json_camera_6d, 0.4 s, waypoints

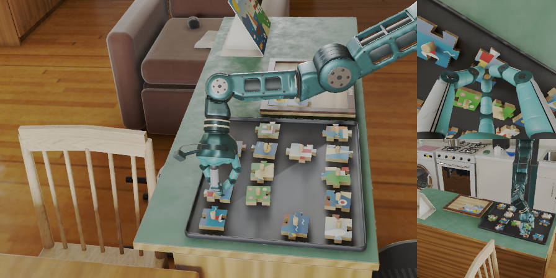R 28 114 1315, 7 82 57, 20 -57 79, 10, tips 0 -13 153, 12 7 152, -12 7 152. Base. Camera 879, -7 -82 -57
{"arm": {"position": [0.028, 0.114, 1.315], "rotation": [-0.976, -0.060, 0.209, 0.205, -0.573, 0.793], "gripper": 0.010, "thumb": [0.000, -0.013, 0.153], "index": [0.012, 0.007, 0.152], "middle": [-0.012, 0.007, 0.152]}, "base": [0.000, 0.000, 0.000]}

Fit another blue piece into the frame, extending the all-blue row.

{"arm": {"position": [0.027, 0.109, 1.311], "rotation": [-0.976, -0.059, 0.209, 0.205, -0.573, 0.793], "gripper": 0.000, "thumb": [0.000, -0.007, 0.150], "index": [0.005, 0.003, 0.149], "middle": [-0.006, 0.003, 0.150]}, "base": [0.000, 0.000, 0.000]}
